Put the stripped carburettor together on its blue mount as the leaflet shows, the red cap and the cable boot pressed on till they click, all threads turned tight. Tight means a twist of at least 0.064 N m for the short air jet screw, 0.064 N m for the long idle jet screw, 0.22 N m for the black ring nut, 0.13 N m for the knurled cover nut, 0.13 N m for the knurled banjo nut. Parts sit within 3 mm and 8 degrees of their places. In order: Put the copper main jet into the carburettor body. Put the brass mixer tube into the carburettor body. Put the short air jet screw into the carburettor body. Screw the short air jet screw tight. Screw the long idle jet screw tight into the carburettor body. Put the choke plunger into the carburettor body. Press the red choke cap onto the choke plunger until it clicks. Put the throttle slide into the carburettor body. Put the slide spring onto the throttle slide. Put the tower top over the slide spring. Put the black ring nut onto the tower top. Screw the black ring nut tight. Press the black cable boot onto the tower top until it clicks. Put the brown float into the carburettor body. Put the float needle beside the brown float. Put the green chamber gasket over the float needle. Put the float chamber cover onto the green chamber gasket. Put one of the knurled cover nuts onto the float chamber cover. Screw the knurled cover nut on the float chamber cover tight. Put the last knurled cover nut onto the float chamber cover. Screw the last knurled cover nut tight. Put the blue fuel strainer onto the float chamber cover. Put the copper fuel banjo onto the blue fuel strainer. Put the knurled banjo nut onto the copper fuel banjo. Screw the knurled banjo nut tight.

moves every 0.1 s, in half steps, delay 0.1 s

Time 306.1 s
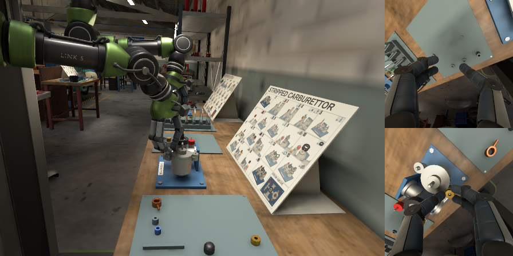C517 R487560394510600500444505417012t500484646i512513646m488514646e398487339 L488549468514597519443524421040t500529646i512472646m488472646e405489458

R498498502490394497500t500500499m500501500
R498498502490390497500
R498498502490390499500
R498498500490390501500
R498498500490410501500t500503501i500501501m500496501
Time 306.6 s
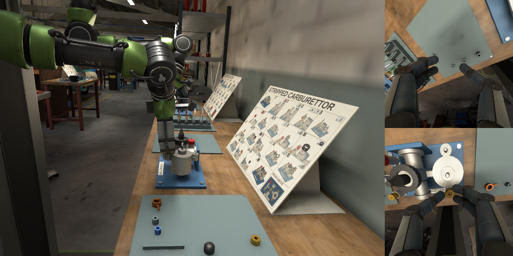C517 R486560395511599501524498403014t500484645i512515646m488515646e407489345 L487549468514597519443524421040t500529646i512472646m488472646e404489458

R498500498494448500500
R498502498t500504500m500501500
Rt500501500i500499500m500499500
R500502500502520500500t500504498i500495498m500495498
R500502500506558502500t500508496i500492497m500491497
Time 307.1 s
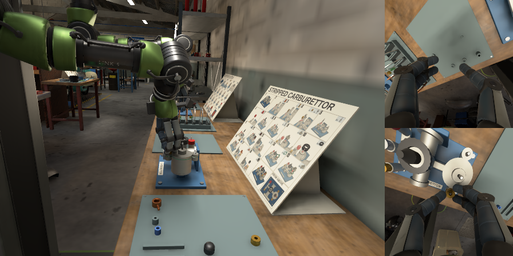C517 R486560395511599501553495415011t500486646i512515647m488514647e410489347 L487549468514597519443524421040t500529646i512472646m488472646e404489458

R500500500508590502500t500505498i500496498m500494498
R502498498510606501500t500506498i500496499m500494498
R500498498512608499500t500507498i500496499m500493498
R500500498512610499500t500509496i500495498m500492497
R500500498510604499500t500510496i500494498m500492497
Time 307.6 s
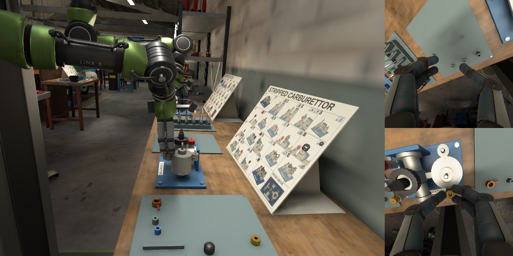C517 R486561395510600500484502401008t500487645i512513646m488512646e400487342 L487549468514597519443524421040t500529646i512472646m488472646e404489458

R500500498510596499500t500512495i500494498m500491497
R500498498510586499500i500494498
R498498498508558496500
R498498500t500510496i500496499m500492497
R498498500500508498500t500504499i500498500m500497499
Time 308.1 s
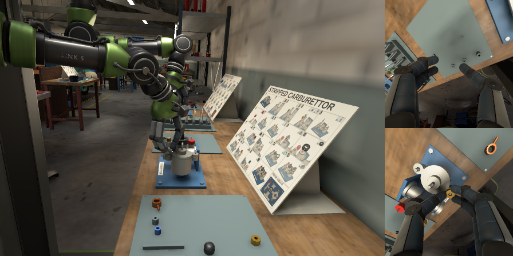C517 R487561395510599501428508431007t500487645i512512646m488512647e397486337 L488549468514597519443524421040t500529646i512472646m488472646e405489458

R498498500498498500500t500499500i500501500m500501500
R498498500496474500500t500498500i500502500m500502500
R496498500494444500500t500497500i500503500m500502500
R496498500492418500500
R498498502492402500500
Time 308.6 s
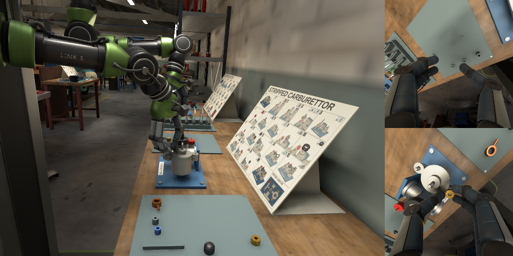C517 R486560394510599500443506418013t500484646i512514646m488514647e398487339 L488549468514597519443524421040t500529646i512472646m488472646e405489458

R498498502490394499500
R498498502490390499500
R498498500490390499500m500502500
R498498500490390499500t500499500i500501500
R498498500492408500500t500505500i500496501m500494500
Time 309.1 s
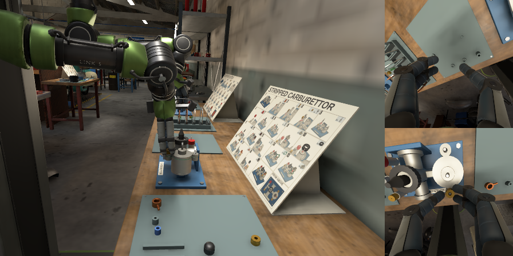C517 R486560395511599501523498403015t500483645i512515646m488516647e407488345 L488549468514597519443524421040t500529646i512472646m488472646e404489458

R498500498494444500500m500494500
R498502498t500505500i500495500m500499500
Rt500502499i500498499m500497499
R498502500500516502500t500506497i500495497m500493497
R500502500504554502500t500509496i500492497m500490497
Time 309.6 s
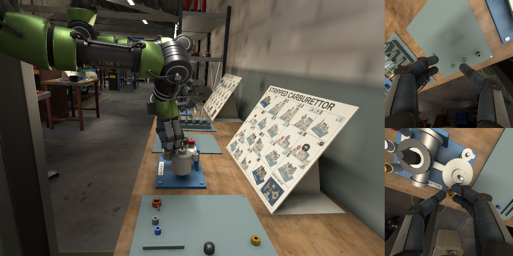C517 R486561395511599501553495415010t500487646i512513647m488513647e410489347 L487549468514597519443524421040t500529646i512472646m488472646e404489458

R500500500508588500500i500493497m500491497
R500500500512604501500
R500500498512608499500t500510495i500493497m500490496
R500500498512610499500t500511495i500492497m500489496
R498500498510606499500t500512495
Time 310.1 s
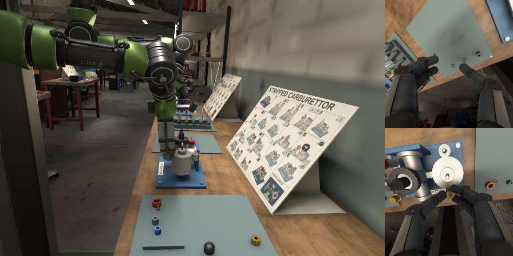C517 R487561395510600500486501401007t500487645i512510646m488512647e401488342 L487549468514597519443524421040t500529646i512472646m488472646e404489458

R498498498510598499500i500495498m500489495
R498498498510588499500m500488495
R498498500508562498500
R496498500504532498500
R496498500502512498500
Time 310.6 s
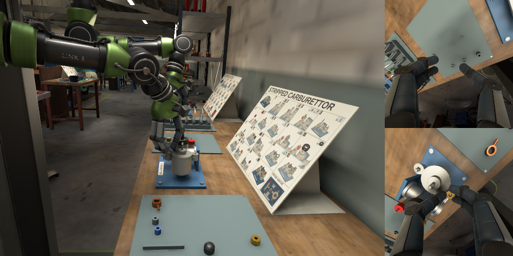C517 R487561395510600501428507431006t500487645i512509645m488512647e397487337 L488549468514597519443524421040t500529646i512472646m488472646e404489458

hold
hold
R496500502t500510496i500497499m500489496
Rt500504499i500499500m500496499
Rt500499500i500501500m500501500
Rt500498500i500502500m500501500
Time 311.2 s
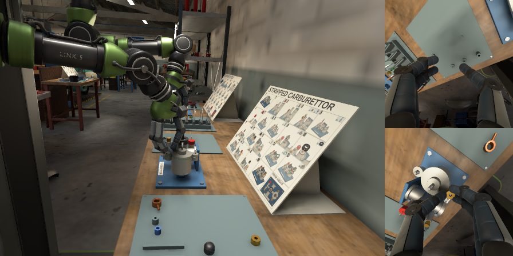C517 R487561394510599501427508433008t500487645i512509646m488514647e397486337 L488549468514597519443524421040t500529646i512472646m488472646e404489458

Rt500497500i500503500m500502500
Rt500497500i500504500m500503500
Ri500504500
Rt500499500i500504500m500502499
R498498500498498500500
R498498500496474500500
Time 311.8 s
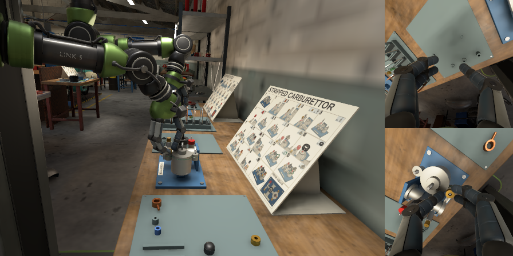C517 R487561395510599501426508433016t500483645i512514645m488517647e397486337 L487549468514597519443524421040t500529646i512472646m488472646e404489458

R496498500494446500500
R494498502492422500500i500499500
R494498502490402499500i500501501
R496498500490384499500t500499500i500502501
R498498500488370499500
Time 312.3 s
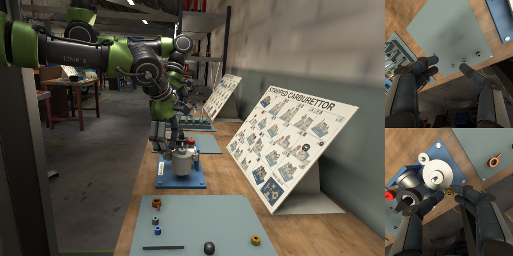C517 R486561395510599499470502405017t500483645i512515646m488518646e400487341 L487549468514597519443524421040t500529646i512472646m488472646e405489458

R498498500488366499500
R498500500492398506500i500501500
R500500498495444512500t500501500i500499500m500499500
R500500498497480514500t500504500i500496500m500495500
hold
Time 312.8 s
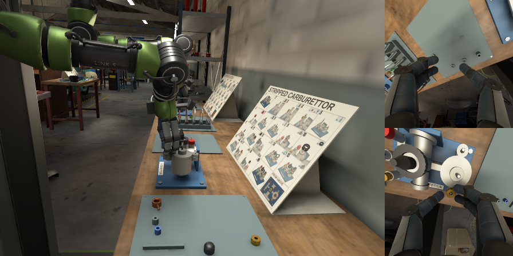C517 R486561395507600501544498410017t500483645i512516646m488517646e411489347 L488549468514597519443524421040t500529646i512472646m488472646e404489458

Rt500504500i500495500m500495500
Rt500504500i500501500m500495500
Rt500499500m500495500
Rt500499500m500495500
Rm500494500
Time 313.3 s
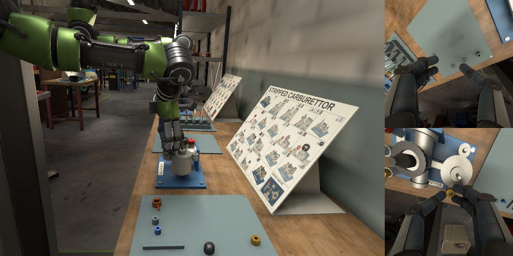C517 R486561395504600500545498411011t500485645i512516647m488510647e412489347 L487549468514597519443524421040t500529646i512472646m488472646e404489458

Rm500494500
Rt500504499i500496499m500496498
Rt500510496i500492497m500492496
Rt500515494i500488496m500489494
R498500500500502500500t500513494
R500500500502524500500t500512495
R500500500502556500500m500492496
R502500500504580498500i500488496m500495498
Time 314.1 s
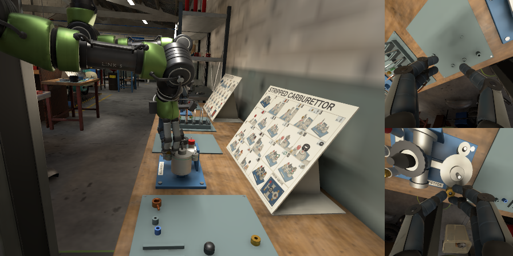C517 R486561395504600500537499407004t500488644i512514646m488504645e410489347 L487549468514597519443524421040t500529646i512472646m488472646e404489458

R502500500504590498500t500512495i500489496
R502500500504594498500t500513494m500494498
R502500500504594500500t500515493i500488495m500491496
R500500500504594498500t500517492i500486495m500488495
R500500498504592498500t500517492i500486494
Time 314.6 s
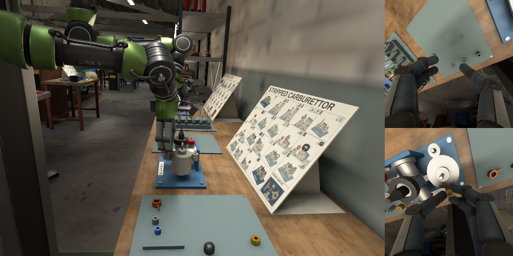C517 R486561395504600499467501406004t500488644i512513646m488505646e401488342 L487549468514597519443524421040t500529646i512472646m488472646e405489458

R500500500504570498500m500490495
R500500500504538498500
R500498498502514498500
hold
hold
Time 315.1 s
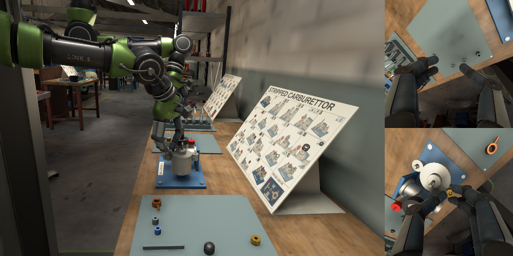C517 R486561395504600501434503425004t500489644i512513646m488505646e399487340 L487549468514597519443524421040t500529646i512472646m488472646e405489458

Rt500515493i500487495m500491496
R498500498t500507497i500494498m500496498
Rt500499500i500501500m500501500
Rt500498500i500502500m500501500
Rt500497500i500503500m500502500
Rt500497500i500503500m500503500
Ri500503500m500504500
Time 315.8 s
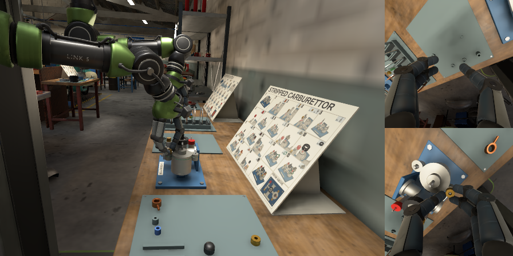C517 R486561395505600500434503425012t500484645i512518646m488509646e399487339 L487549468514597519443524421040t500529646i512472646m488472646e405489458

Rt500498500
Rt500498500i500499500m500503500
R496498498498474496500i500498500
R494496498494438492500m500502500
R494496498493408488500
R496496500492390492500m500505500
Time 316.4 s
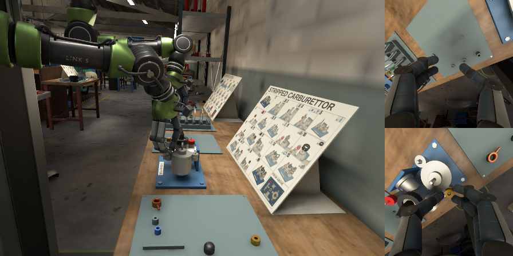C517 R486561395509600499460503408015t500482645i512517646m488512646e399487340 L487549468514597519443524421040t500529646i512472646m488472646e405489458

R496498500492380496500t500500501m500505501
R498498500490376499500
R498500500490392503500t500499501i500501501
R500500500493432510500i500501500m500501500
R500500498497470514500t500505500i500495500m500495500
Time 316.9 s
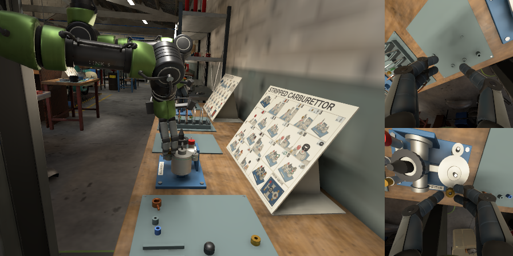C517 R486561395509600501541497409018t500482646i512517647m488517646e409489346 L488549468514597519443524421040t500529646i512472646m488472646e405489458

Rm500495500
Rt500505500i500495500
Ri500499500m500495500
Rt500500499m500495500
Rm500498500
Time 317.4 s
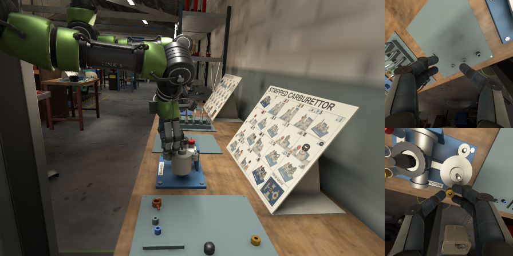C517 R486561395505600501545498410010t500485646i512514647m488511647e412489347 L487549468514597519443524421040t500529646i512472646m488472646e404489458

Rt500508497i500493498m500496498
Rt500515494i500488495m500491495
Rt500520491i500484493m500486493
R498500500i500484493
R498500500500512500500t500514494i500487495m500493497
R500500500502542500500t500512495i500488495m500496499
R500500500502572500500
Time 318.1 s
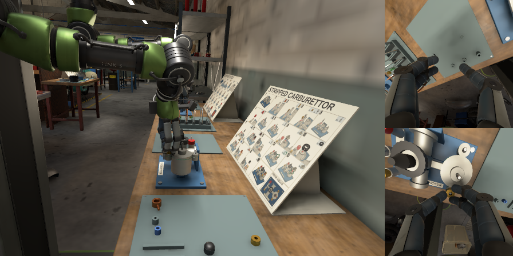C517 R486561395505600500540498409005t500488645i512513647m488507645e411489347 L487549468514597519443524421040t500529646i512472646m488472646e404489458

R500500500504588500500t500514494i500486495m500494498
R500500500504594500500t500516492i500486494m500490495
R498502500506594500500t500518492i500485494m500487494
R498500500506594498500
R498500498504594498500
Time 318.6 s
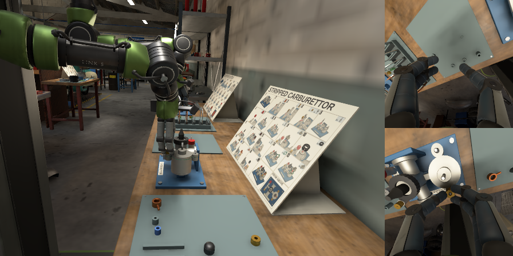C517 R486561395504600500473501404005t500488645i512512646m488509646e402488342 L487549468514597519443524421040t500529646i512472646m488472646e404489458

R498500500504582498500i500487494
R496500502504552498500
Ri500491496m500483493
R492500502502508500500
R492500504m500481492
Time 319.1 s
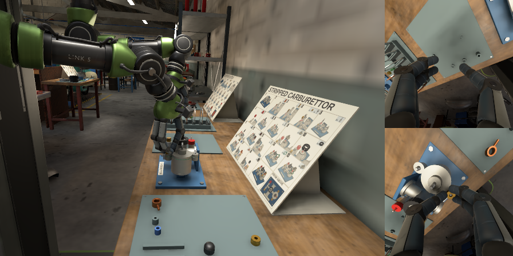C517 R487561395505600501434504425004t500489645i512508645m488513647e399487340 L488549468514597519443524421040t500529646i512472646m488472646e404489458

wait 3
Rt500511495i500496498m500488495
Rt500502499i500499499m500498499
Rt500499500i500501500m500501500
Rt500498500i500503500m500502500
Rt500497500i500504500m500503500
Rt500496500i500504500m500503500
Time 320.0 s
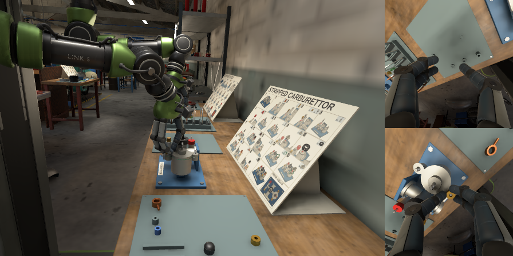C517 R487561395505600501434504425009t500486645i512510646m488516647e399487339 L488549468514597519443524421040t500529646i512472646m488472646e404489458

Rt500496500i500503500m500503500
Rm500501500
R496500500498486498500t500499500i500500499
R496498500496452494500
R494496498493420490500t500501500
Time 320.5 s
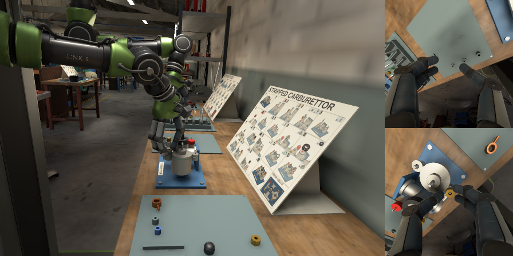C517 R486561395505600500438504422017t500482645i512515646m488518647e399487340 L487549468514597519443524421040t500529646i512472646m488472646e404489458

R494496500493396490500i500498499
R494496500490384493500i500499500
R496498500490378497500
R498500498490380499500i500498500
R500500498494414508500
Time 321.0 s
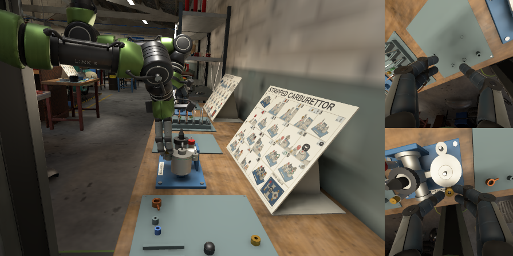C517 R485561395511599500517498401016t500483645i512516646m488518647e405488345 L487549468514597519443524421040t500529646i512472646m488472646e404489458

R500502500495456514500t500502501i500501501m500496500
R500502498497486514500t500504501i500502501m500494500
R498500498t500504500
Rt500506500m500494500
Rt500501499m500494499
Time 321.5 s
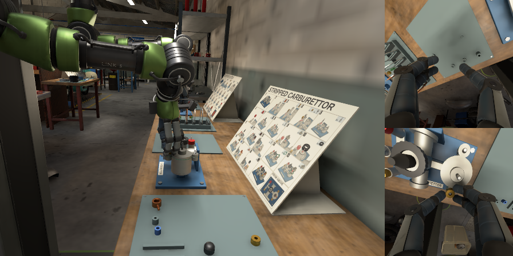C517 R486561395504600501545499411011t500486646i512516646m488513647e412489347 L488549468514597519443524421040t500529646i512472646m488472646e404489458

Rm500494499
Rt500505498i500498499m500498499
Rt500512496i500492498m500493497
Rt500519492i500487495m500488494
Rt500520490i500486495m500487494
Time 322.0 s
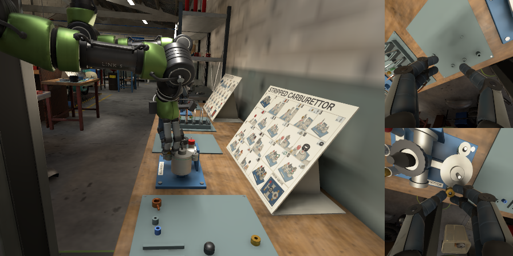C517 R485561395504600500545499411005t500489645i512515646m488506645e412489347 L487549468514597519443524421040t500529646i512472646m488472646e404489458

R500498498500504500500i500486494m500491496
R500500498502530500500i500485494m500495498
R502500500502562498500i500484494m500500501
R502500498504584498500t500518491i500484493m500503502
R502500498504592498500
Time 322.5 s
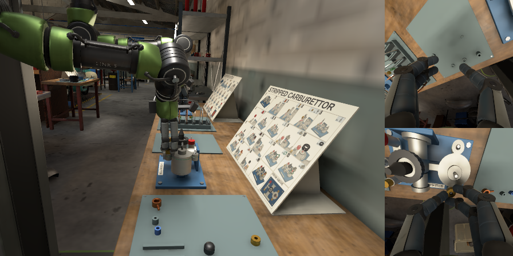C517 R485561395504600500516499401000t500490645i512516646m488499642e407489346 L487549468514597519443523421040t500529646i512472646m488472646e405489458

R502500498504596500500
R502500498504596500500
R502500496504596498500i500486494
R500500496504592498500i500484493
R502500496504566496500
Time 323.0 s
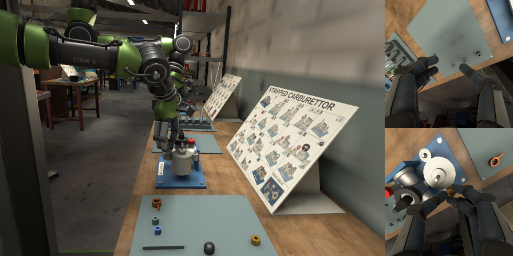C517 R486561396503600499446501416001t500490644i512516646m488502644e401487341 L487549468514597519443523421040t500529646i512472646m488472646e405489458

hold
R496500496i500485494m500497499
hold
R496500496500502500500
hold
Rt500514493i500488495m500498499
R494498496t500505498i500495499m500499500
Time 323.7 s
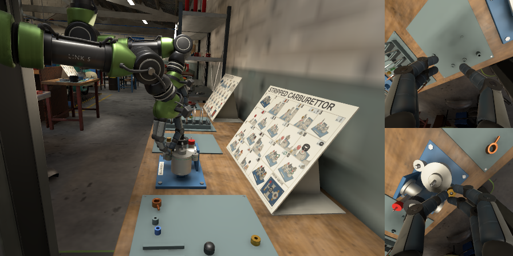C517 R487561396504600500434503425002t500491644i512516646m488503644e400487340 L488549468514597519443523421040t500529646i512472646m488472646e404489458

Rt500499500i500501500m500501500
R496498496t500498500i500502500m500502500
Rt500498499i500503499m500504500
Rt500497500i500504500m500505501
Rt500493500i500506500m500515502
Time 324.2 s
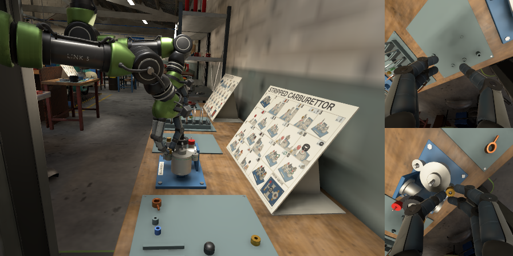C517 R486561395504600500434503425009t500486645i512519646m488505644e399487339 L487549468514597519443524421040t500529646i512472646m488472646e404489458

Rt500492501i500504501m500518503
R498498498t500495501i500500501m500517502
Ri500497501m500506501
R498490500i500497500m500499500
R498474500
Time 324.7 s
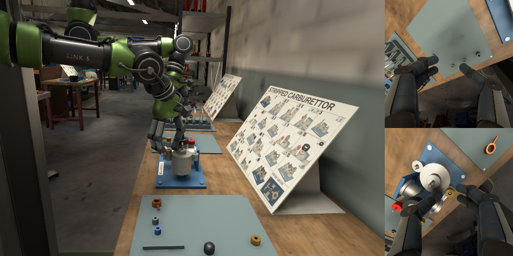C517 R486560395504600500434503425025t500479646i512521647m488522647e399487339 L488549468514597519443524421040t500529646i512472646m488472646e405489458

R500452496
R505436490
R517434475
R539446450500500502500
R560470425t500501500i500498500m500499500
